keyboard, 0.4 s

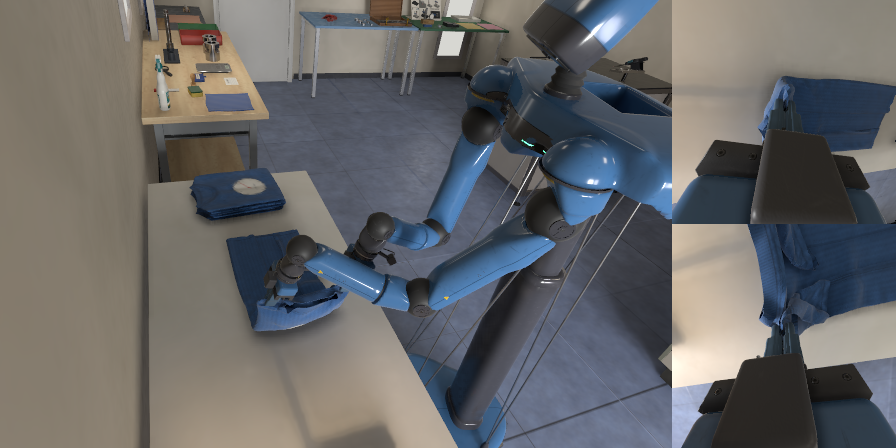R 112 882 881, -33 94 -10, -32 -2 95, 6. L -91 883 808, -34 93 12, -28 -22 94, 5. Base. Camera 1061, 6 60 80, 99 -10 0

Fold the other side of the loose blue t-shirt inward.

R> x1 L> x5 B -15 40 -0.1
